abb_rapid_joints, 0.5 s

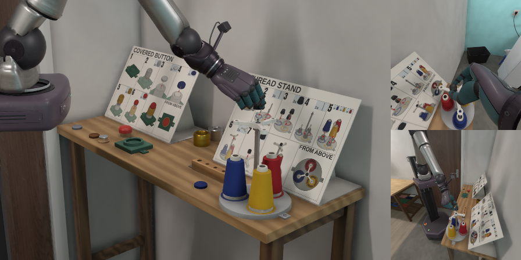R joints 7 34 7 112 41 -21 19, 632 -19 275, 50 36 -79, 58 -81 0, 9, tips 16 30 124, 15 61 126, 6 45 64, -10 42 58, -21 41 52. Torso joints 813. Base. Camera 359 -1384 674, 8 94 -32, 100 -9 0
MoveAbsJ [7.1,33.8,7.2,111.9,41.0,-20.9,19.1], vmax, fine, tool0;
g_MoveTo 8.6;
Set_thumb [15.8,29.6,124.4];
Set_index [15.3,61.4,125.8];
Set_middle [6.4,44.9,64.2];
Set_ring [-10.4,42.3,57.6];
Set_little [-21.4,41.0,52.4];
Set_torso [812.7];
Set_base [0.0,0.0,0.0];

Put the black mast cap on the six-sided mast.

MoveAbsJ [9.0,36.1,8.8,111.7,37.9,-23.3,21.4], vmax, fine, tool0;
g_MoveTo 0.0;
Set_thumb [16.7,37.3,122.5];
Set_index [16.7,52.8,123.6];
Set_middle [6.3,45.0,64.3];
Set_ring [-10.6,42.6,57.4];
Set_little [-20.2,40.1,53.0];
Set_base [-0.1,0.1,0.0];
